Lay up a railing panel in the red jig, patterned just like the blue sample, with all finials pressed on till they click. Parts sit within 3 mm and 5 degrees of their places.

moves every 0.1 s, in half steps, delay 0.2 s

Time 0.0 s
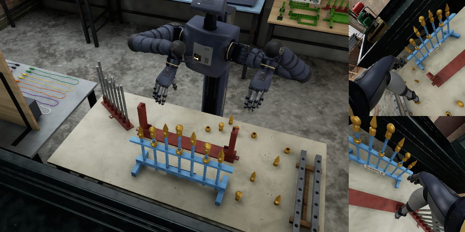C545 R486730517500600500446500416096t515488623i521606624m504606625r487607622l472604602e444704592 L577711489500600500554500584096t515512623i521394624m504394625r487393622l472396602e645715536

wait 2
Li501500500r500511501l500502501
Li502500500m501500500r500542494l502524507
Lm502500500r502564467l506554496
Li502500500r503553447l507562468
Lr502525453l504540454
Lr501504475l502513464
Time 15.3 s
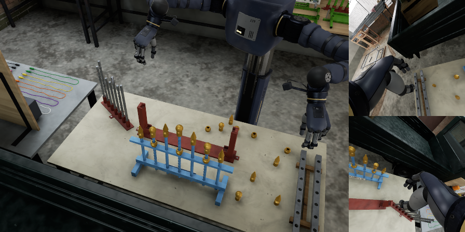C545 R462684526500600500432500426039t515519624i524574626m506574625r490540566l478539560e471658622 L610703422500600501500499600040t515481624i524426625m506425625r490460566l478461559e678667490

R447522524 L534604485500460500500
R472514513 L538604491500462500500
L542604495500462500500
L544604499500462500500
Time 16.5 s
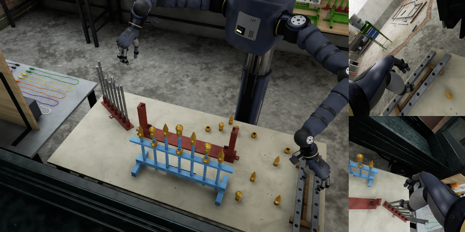C545 R444689534500600500432500427039t515520625i524574626m506574625r490540566l479539559e469661630 L637769419500600500424500566040t515481625i524426626m506425625r490460566l478461559e667681486

L561584528500468500500
L545570522500476500500
L529554515500484500500
L514530508500492500500e484514495
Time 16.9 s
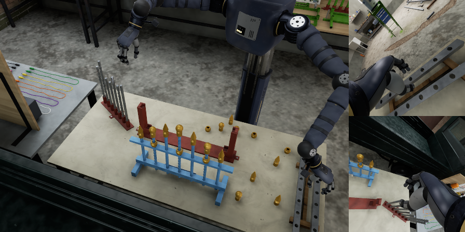C545 R444689534500600500432500427039t515520625i524574626m506574625r490540566l479539559e469661630 L650788425500600500410500544040t515481625i524426626m506425625r490460566l478461559e665689486

hold
hold
hold
hold
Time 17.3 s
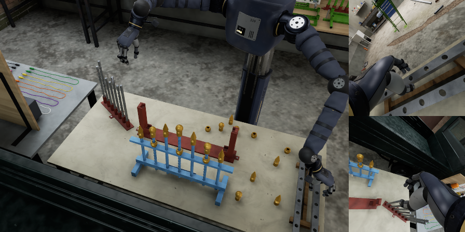C545 R444689534500600500432500427039t515520625i524574626m506574625r490540566l479539559e469662630 L654796426499600500407500537040t515481625i524426626m506425625r490460566l478461559e662693486

hold
L500516500
L500534500500498500500
L500536502
L502526500
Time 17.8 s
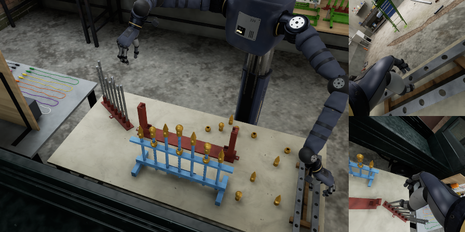C545 R444689534500600500432500427039t515520625i524574626m506574625r490540566l479539559e469662630 L655797426500600500407500537040t515481625i524426626m506425625r490460566l478461559e662693486

L502512500
hold
hold
Lt500495500i500505500m500504500
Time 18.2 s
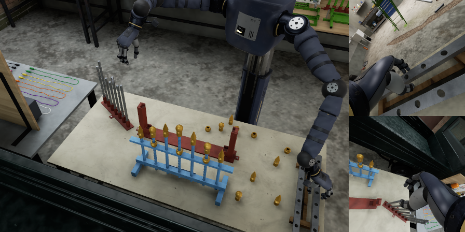C545 R444689534500600500432500427039t515520625i524574626m506574625r490540566l479539559e469662630 L655802426500600500407500536040t515481625i524426626m506425625r490460566l478461559e658698486

Lt500494500i500506500m500505500
Li500506500
Lt500495500i500506500m500505500
Lt500495500i500506500m501505500
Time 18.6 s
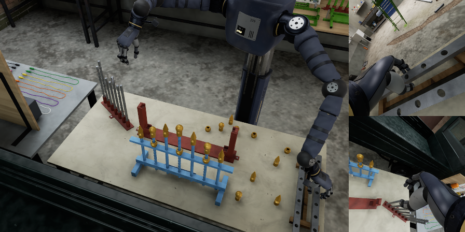C545 R444689534500600500432500427039t515520625i524574626m506574625r490540566l479539559e469662630 L655802427500600500407500536033t515477625i524430626m506428625r490460566l478461559e658698486

Li500506500m501505500
Lt500498500i500501500m500505500
Lt500498499i499503499m500501499
Lt501487497i499508498m499505498r500500498l501500499
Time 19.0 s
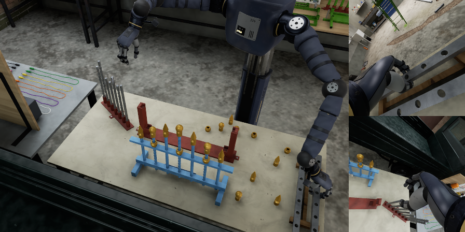C545 R444689534500600500432500427039t515520625i524574626m506574625r490540566l479539559e469662630 L655802426500600500407500536023t515473625i524435626m507434626r490460566l478461559e658698486

Lt502477493i498514496m499509496r500500497l501500497
Lt503471489i498517494m499513494
Lr500500497
Lt503472489i497517494m500514494r500500497l501499497
Lm500513495
Lr500500497
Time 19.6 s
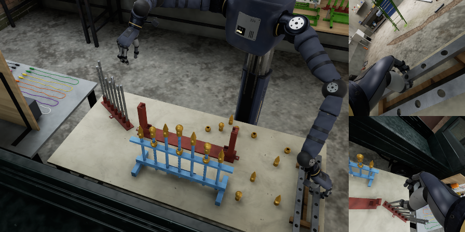C545 R444689534500600500432500427039t515520625i524574626m506574625r490540566l479539559e469662630 L655802427500600500407500536020t515471624i524436626m506435625r490460563l479461557e658698486

L500496500r500500497l500500498
L500474500
L498446500r500499497l500500498
L496416502500502500500
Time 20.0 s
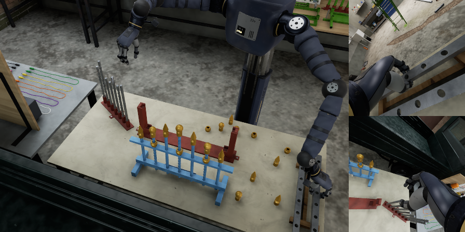C545 R444689534500600500432500427039t515520625i524574626m506574625r490540566l479539559e469662630 L655802427500600500407500536020t515471624i523436626m507435625r490460560l479460554e658698486

L492396510500506500500
L485390517500510500500t502472489r499499499l500499499
L473394525500514500500
L459404535500520500500
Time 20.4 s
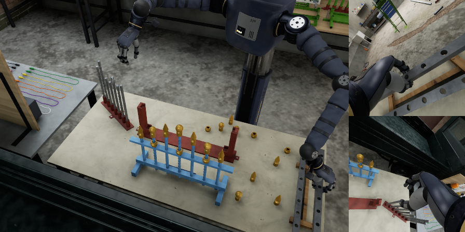C545 R444689534500600500432500427039t515520625i524574626m506574625r490540566l479539559e469662630 L654787427500600500408500538020t515471624i523436626m507435625r490459557l479460552e668688487

L451414544500526500500r500499499l500499500
L440426554500530500500
L434438560500534500500
L428450562502538500500
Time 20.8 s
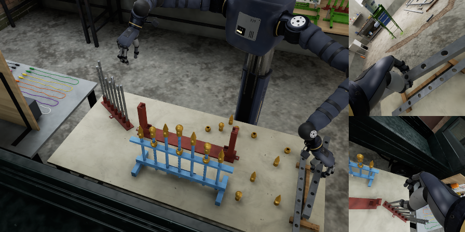C545 R444689534500600500432500427039t515520625i524574626m506574625r490540566l479539559e469662630 L645765436500600499415500553020t515471624i523436626m507435625r490458556l478459551e680677492

L426458563502538500500
L420462563500538500500e494494494
L418466561500538500500e486494488
L416470559502538500500
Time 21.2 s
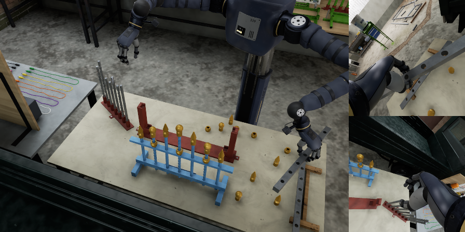C545 R444689534500600500432500427039t515520625i524574626m506574625r490540566l479539559e469662630 L631756448500600500431500572020t515471624i523436626m507435625r490458556l478458551e682676494

L414474559502536500500
L410476557500536502500
L408478553500538502500
L406482551500538500500
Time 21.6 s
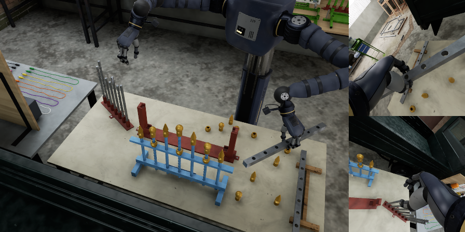C545 R444689534500600500432500427039t515520625i524574626m506574625r490540566l479539559e469662630 L613750461500600500453500588020t515471624i523436626m507435625r490458556l478458551e678676490

L404486551500536500500e429510468
L402490549502536500500e425506469
L401490545500534500500e419508473
L401492545500532500500e417512477
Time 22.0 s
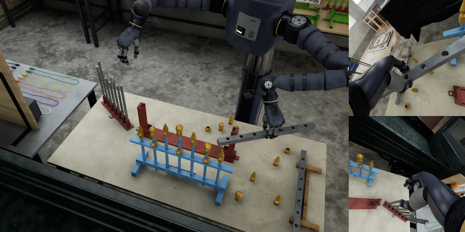C545 R444689534500600500432500427039t515520625i524574626m506574625r490540566l479539559e469662630 L593746472500600500479500598020t515471624i523436626m507435625r490458556l478458551e665678484

L401494545500532502500e415506481
L401496545500530502500
L399494543500528500500
L399496543500524500500
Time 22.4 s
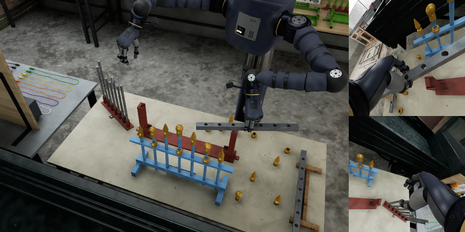C545 R444689534500600500432500427039t515520625i524574626m506574625r490540566l479539559e469662630 L572745482500600500504500600020t515471624i523436626m507435625r490458556l478458551e647680479

L401496545500522500500t504472489m499514494r500499500e404506503
L401496545500518502500e404504509
L399496543500516502500e404506515
L401500543500512500500e405508521
